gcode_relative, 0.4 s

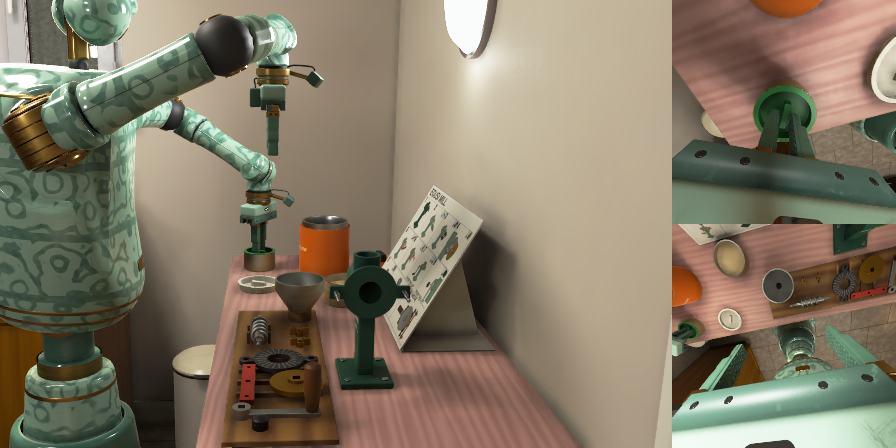R 411 19 377, 0 0 -100, 0 -100 0, 110. L 384 456 58, 0 0 -100, -54 -84 0, 15. Base. Camera 382 -1408 530, 11 97 -21, 99 -11 2

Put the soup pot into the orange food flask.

T2 G91 G1 X-0.5 Y0.1 Z-0.4 A0.0 B0.0 C0.0 S0.1
